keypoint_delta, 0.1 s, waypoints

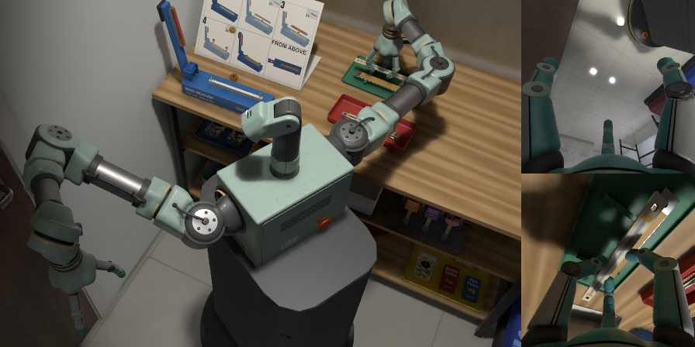R 431 1345 1445, 1 100 1, -50 1 -87, 38, tips 0 -10 147, 29 20 146, -30 19 147. L -364 1135 519, 0 100 0, 82 0 57, 142, tips 0 82 147, 71 -41 147, -71 -41 147. Camera 2187, 1 80 59, 100 -1 0

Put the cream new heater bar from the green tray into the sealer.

R448488474490500485503499511t500510495i500493499m501493499 L499500499499501503502501499
